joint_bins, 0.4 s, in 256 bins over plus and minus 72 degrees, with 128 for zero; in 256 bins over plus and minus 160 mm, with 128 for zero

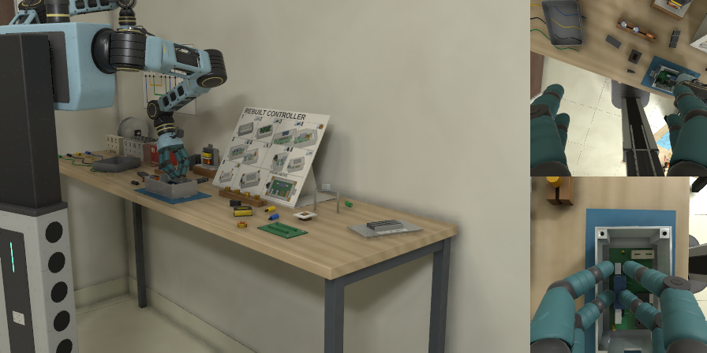R joints 81 20 -114 95 81 -88 -83, 383 -127 68, -13 -38 -92, -95 31 0, 9, tips 19 -13 131, 19 12 131, -19 8 129, -19 -12 131. L joints 123 35 -102 91 -63 97 -35, 476 141 415, 0 0 -100, 0 -100 0, 112, tips 19 66 131, 19 -66 131, -19 -66 131, -19 66 131. Torso joints 814. Base. Camera -1102 -1337 461, 84 50 -21, 51 -86 -1

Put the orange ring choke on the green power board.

132 129 128 131 131 127 128 50 128 126 128 128 131 128 128 134 129 128 125 128 128 128 128 127 128 128 128 255 128 128 128 128 128 128 128 128 128 128 128 128 127 128 128 128
